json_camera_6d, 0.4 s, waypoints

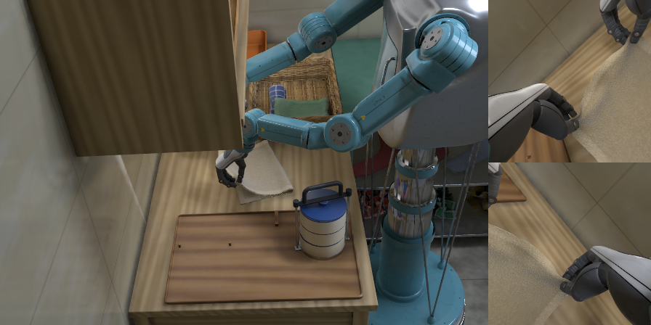R -76 -72 1931, 25 73 63, -96 29 5, 1, tips 17 42 123, 21 58 125, 4 58 124. L -21 53 1770, 30 74 61, 95 -25 -16, 2, tips 16 -41 122, 21 -58 125, 4 -57 124. Base. Camera 1221, -7 -77 -63
{"right": {"position": [-0.076, -0.072, 1.931], "rotation": [0.148, 0.614, -0.775, -0.957, 0.288, 0.045], "gripper": 0.001, "thumb": [0.017, 0.042, 0.123], "index": [0.021, 0.058, 0.125], "middle": [0.004, 0.058, 0.124]}, "left": {"position": [-0.021, 0.053, 1.770], "rotation": [-0.033, -0.627, 0.778, 0.955, -0.251, -0.162], "gripper": 0.002, "thumb": [0.016, -0.041, 0.122], "index": [0.021, -0.058, 0.125], "middle": [0.004, -0.057, 0.124]}, "base": [0.000, 0.000, 0.000]}

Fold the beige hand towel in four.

{"right": {"position": [-0.068, -0.085, 1.922], "rotation": [0.147, 0.616, -0.774, -0.955, 0.293, 0.051], "gripper": 0.000, "thumb": [0.017, 0.053, 0.118], "index": [0.020, 0.047, 0.121], "middle": [0.004, 0.054, 0.122]}, "left": {"position": [-0.013, 0.040, 1.762], "rotation": [-0.033, -0.627, 0.778, 0.950, -0.262, -0.171], "gripper": 0.000, "thumb": [0.017, -0.052, 0.118], "index": [0.021, -0.047, 0.121], "middle": [0.004, -0.054, 0.123]}, "base": [0.000, 0.000, 0.000]}
